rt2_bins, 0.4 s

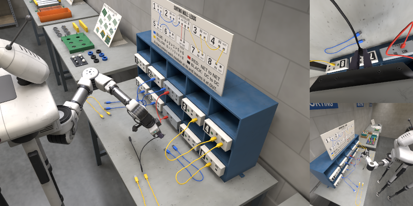R 715 -102 140, 49 -8 -87, 16 99 0, 12. Base. Camera 176 -976 1173, 39 68 -62, 87 -50 0

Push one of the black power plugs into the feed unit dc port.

0 174 138 97 127 128 153 255 128 128 128
